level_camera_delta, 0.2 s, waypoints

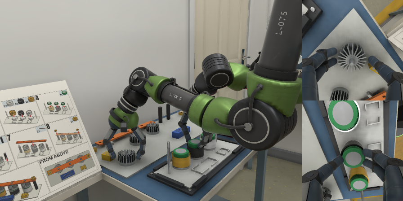R 128 314 731, 0 100 1, 67 1 -74, 36, tips 0 -26 145, 12 27 146, -12 27 146. L -91 346 713, 0 100 0, -100 0 -1, 63, tips 0 41 145, 12 -39 147, -12 -39 147. Base. Camera 375, -1 24 97, 100 4 0

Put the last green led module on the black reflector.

R500500500500500500485t500506499i500494499m500495499 L500500500500500500490t500492500i500508500m500508500 B500500500
